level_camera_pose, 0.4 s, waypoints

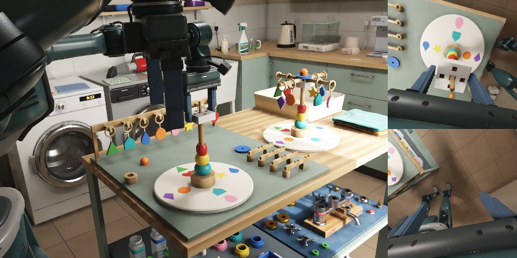R -46 135 470, 0 100 0, 28 0 -96, 110. L 4 289 914, 0 100 0, -81 0 -59, 68. Base. Camera 1372, -2 34 94, 100 5 0
R488534367500600500528500404110 L501572479500600500419500441068 B500500500

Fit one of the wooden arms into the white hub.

R489534368 L501568479500600500419500441068
